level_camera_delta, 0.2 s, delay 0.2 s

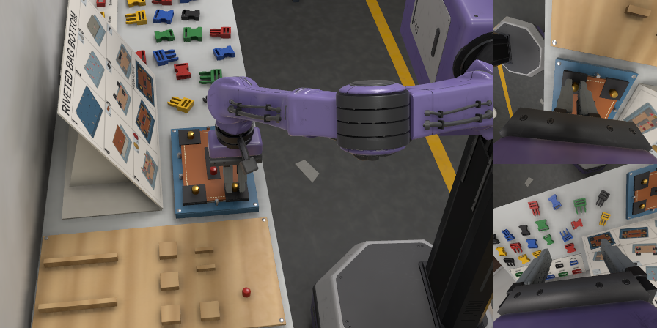R -140 744 1304, 0 100 0, 4 0 -100, 94. L -14 955 896, 0 100 0, -99 0 -11, 14. Base. Camera 1848, 1 71 70, 100 -1 0

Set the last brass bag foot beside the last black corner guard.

R500500500 L500501500500500500515 B500500500
